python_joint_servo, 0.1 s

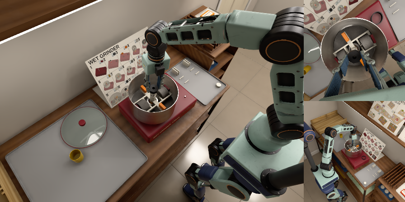R joints -38 27 -23 95 12 61 31, 504 173 259, 0 0 -100, -35 -94 0, 42. Torso joints 398. Base. Camera 158 552 926, 37 -40 -84, -69 -72 4
arm.servo_j([-0.656, 0.468, -0.406, 1.653, 0.208, 1.065, 0.545])
arm.gripper.move(0.042)
torso.move(0.398)
base.move(0.000, 0.000, 0.000)

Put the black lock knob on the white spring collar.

arm.servo_j([-0.727, 0.491, -0.501, 1.646, 0.259, 1.080, 0.998])
arm.gripper.move(0.030)
